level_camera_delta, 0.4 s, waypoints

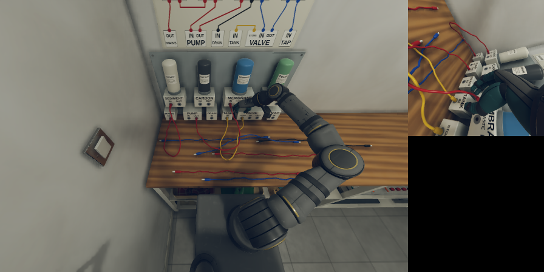R 203 501 562, 4 92 39, -98 -5 21, 27, tips 12 20 104, 20 59 105, 5 59 105. Base. Head 0 52. Camera 1536, 0 79 61, 100 0 0

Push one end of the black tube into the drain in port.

R565546479478541527499t500500500i500500500m500500500 B500500500
